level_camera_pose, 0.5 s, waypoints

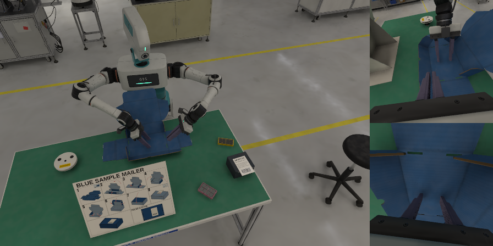R -251 1163 945, 40 91 5, -13 0 99, 56. L -106 1062 895, -68 72 -14, -19 1 98, 7. Base. Camera 1182, -1 72 69, 100 1 0
R437791486540591505487500599056 L473765474432572486481501598007 B500500500

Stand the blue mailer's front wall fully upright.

R437795486540592505487500599056 L467773463432572485479500598056
